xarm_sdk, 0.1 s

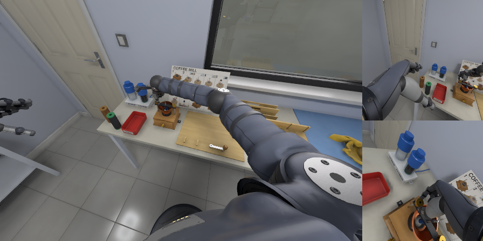R 746 -140 158, 0 0 -100, 99 -15 0, 7, tips 11 32 124, 18 64 126, 6 45 69, -10 41 63, -21 39 57. L 542 295 401, 28 -70 -65, -95 -12 -28, 96, tips 15 12 123, 21 -106 124, 4 -106 125, -13 -107 122, -28 -104 102. Base. Head -24 49. Camera 122 -32 672, 60 -27 -75, -41 -91 0
right.set_servo_cartesian([745.9, -139.5, 158.0, 179.9, 0.2, 81.3])
right.set_gripper_position(65)
right.move_thumb(11.0, 31.9, 124.4)
right.move_index(17.9, 63.5, 125.6)
right.move_middle(6.1, 44.9, 69.1)
right.move_ring(-10.1, 40.7, 62.8)
right.move_little(-21.3, 39.4, 56.5)
left.set_servo_cartesian([542.0, 295.4, 401.1, -156.6, -44.6, -99.6])
left.set_gripper_position(850)
left.move_thumb(15.0, 12.0, 123.1)
left.move_index(21.1, -105.6, 124.2)
left.move_middle(4.0, -106.2, 125.3)
left.move_ring(-12.6, -106.9, 121.5)
left.move_little(-28.1, -104.4, 102.2)
base.move(0.0, 0.0, 0.0)
head.move(-23.9, 48.9)

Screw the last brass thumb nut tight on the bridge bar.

right.set_servo_cartesian([745.4, -137.8, 158.4, 180.0, 0.1, 81.4])
right.set_gripper_position(0)
right.move_thumb(19.1, 44.5, 120.4)
right.move_index(17.0, 51.0, 121.8)
right.move_middle(6.1, 44.8, 68.3)
right.move_ring(-10.2, 40.7, 62.2)
right.move_little(-20.9, 39.5, 56.6)
left.set_servo_cartesian([541.6, 295.8, 401.2, -156.6, -44.6, -99.6])
base.move(0.1, 0.0, 0.0)
